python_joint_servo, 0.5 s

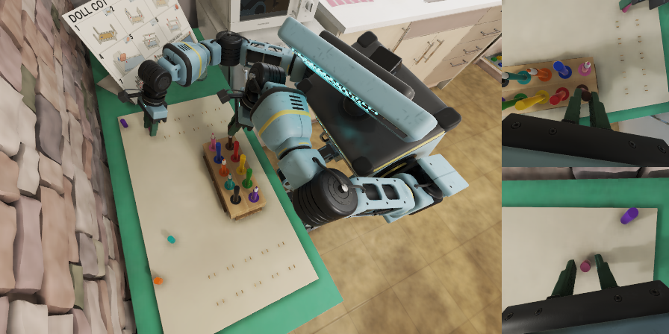R joints 126 43 -80 74 81 -78 15, 708 -312 40, 35 9 -93, 26 -97 0, 33. L joints 147 -4 -83 91 88 -90 76, 466 -136 152, 35 -14 -93, -35 -94 1, 15. Torso joints 235. Base. Camera 640 279 719, -27 -41 -87, -91 39 10
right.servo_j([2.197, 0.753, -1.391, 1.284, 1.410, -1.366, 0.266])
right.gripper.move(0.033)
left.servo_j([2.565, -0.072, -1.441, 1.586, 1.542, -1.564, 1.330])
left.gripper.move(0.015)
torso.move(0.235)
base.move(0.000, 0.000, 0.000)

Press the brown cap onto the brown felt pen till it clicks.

right.servo_j([2.176, 0.747, -1.392, 1.273, 1.401, -1.346, 0.260])
left.servo_j([2.518, -0.066, -1.477, 1.622, 1.496, -1.534, 1.355])
left.gripper.move(0.000)
